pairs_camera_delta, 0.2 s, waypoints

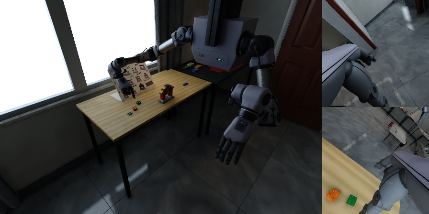R -241 -88 1260, 2 83 55, 73 37 -57, 71, tips 15 -12 123, 26 103 125, 5 44 75, -11 40 66, -27 38 59. L 258 162 657, 1 83 55, 72 -39 58, 96, tips 15 12 123, 26 -105 124, 5 -106 125, -16 -106 122, -40 -102 103. Base. Camera 789, -1 -83 -55

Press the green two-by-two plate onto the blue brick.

R: position x=+1 y=+16 z=+11 rotation rx=+0.0 ry=-0.4 rz=-0.3 grip=-14 thumb thumb_x=+0 thumb_y=+12 thumb_z=+1 index index_x=-1 index_y=-9 index_z=+0 middle middle_x=+0 middle_y=+0 middle_z=+0 ring ring_x=+0 ring_y=+0 ring_z=+0 little little_x=+0 little_y=+0 little_z=-1 | L: position x=+0 y=-1 z=+0 | base forward=+0 left=+0 turn_left=+0.0
